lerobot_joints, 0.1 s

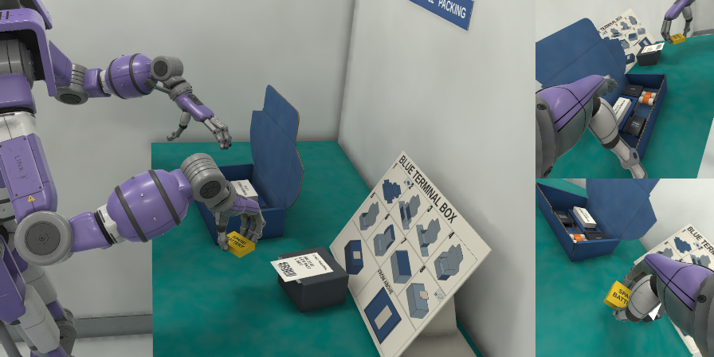R joints 15 35 7 107 53 -76 -24, 431 -300 950, 4 2 -100, 87 49 4, 40, tips 16 19 124, 21 74 126, 4 74 125, -13 73 122. L joints 36 38 -28 108 63 -69 -6, 441 108 986, -6 -20 -98, -72 69 -9, 96, tips 15 35 107, 21 -128 108, 4 -129 109, -12 -129 106. Torso joints 529. Base. Camera 97 -1344 1646, 32 84 -45, 94 -33 6
{"right_j1.pos": 15.0, "right_j2.pos": 34.7, "right_j3.pos": 6.8, "right_j4.pos": 106.8, "right_j5.pos": 53.0, "right_j6.pos": -76.5, "right_j7.pos": -23.7, "right_grip.pos": 41, "right_thumb_x.pos": 15.6, "right_thumb_y.pos": 19.0, "right_thumb_z.pos": 124.3, "right_index_x.pos": 20.6, "right_index_y.pos": 73.7, "right_index_z.pos": 125.5, "right_middle_x.pos": 4.1, "right_middle_y.pos": 73.6, "right_middle_z.pos": 125.4, "right_ring_x.pos": -12.5, "right_ring_y.pos": 73.0, "right_ring_z.pos": 122.1, "left_j1.pos": 36.1, "left_j2.pos": 37.7, "left_j3.pos": -28.3, "left_j4.pos": 107.8, "left_j5.pos": 62.8, "left_j6.pos": -69.0, "left_j7.pos": -5.6, "left_grip.pos": 100, "left_thumb_x.pos": 15.3, "left_thumb_y.pos": 35.2, "left_thumb_z.pos": 107.4, "left_index_x.pos": 21.1, "left_index_y.pos": -128.1, "left_index_z.pos": 108.4, "left_middle_x.pos": 3.7, "left_middle_y.pos": -128.7, "left_middle_z.pos": 109.5, "left_ring_x.pos": -12.3, "left_ring_y.pos": -129.0, "left_ring_z.pos": 106.2, "t1.pos": 529.0, "forward.pos": 0.0, "left.pos": 0.0, "turn_left.pos": 0.0}

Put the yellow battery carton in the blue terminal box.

{"right_j1.pos": 20.7, "right_j2.pos": 31.0, "right_j3.pos": 1.0, "right_j4.pos": 105.3, "right_j5.pos": 45.0, "right_j6.pos": -76.2, "right_j7.pos": -16.9, "right_grip.pos": 26, "right_thumb_x.pos": 14.6, "right_thumb_y.pos": 31.0, "right_thumb_z.pos": 122.3, "right_index_x.pos": 20.4, "right_index_y.pos": 66.6, "right_index_z.pos": 124.4, "right_middle_x.pos": 4.4, "right_middle_y.pos": 70.8, "right_middle_z.pos": 124.4, "right_ring_x.pos": -12.8, "right_ring_y.pos": 71.9, "right_ring_z.pos": 121.7, "left_j1.pos": 34.0, "left_j2.pos": 37.7, "left_j3.pos": -25.8, "left_j4.pos": 108.6, "left_j5.pos": 61.9, "left_j6.pos": -67.5, "left_j7.pos": 0.2, "left_grip.pos": 100, "left_thumb_x.pos": 14.6, "left_thumb_y.pos": 35.0, "left_thumb_z.pos": 107.4, "left_index_x.pos": 21.0, "left_index_y.pos": -127.4, "left_index_z.pos": 108.4, "left_middle_x.pos": 3.7, "left_middle_y.pos": -128.7, "left_middle_z.pos": 109.4, "left_ring_x.pos": -12.2, "left_ring_y.pos": -129.1, "left_ring_z.pos": 106.0, "t1.pos": 529.1, "forward.pos": 0.2, "left.pos": 0.1, "turn_left.pos": 0.0}
